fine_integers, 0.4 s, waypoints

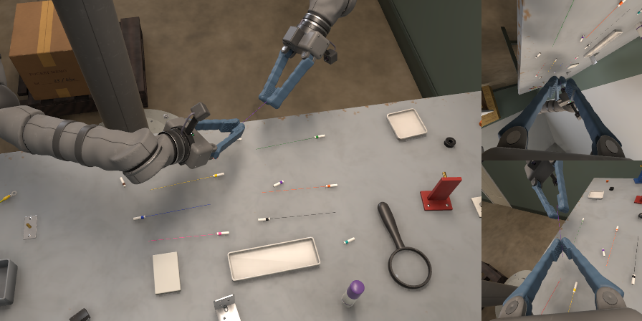R 600 44 105, -4 87 -48, 100 5 0, 0. L 596 144 124, 21 -84 -50, 85 -9 51, 18. Camera 1058 -308 926, -41 32 -85, 62 78 0
59985,4407,10538,-15288,-16016,-9032,0,59580,14387,12394,17562,11874,-4146,1800

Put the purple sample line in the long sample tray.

60547,4020,10559,-15497,-16076,-9168,2,59431,19686,15587,17562,11884,-4156,1800
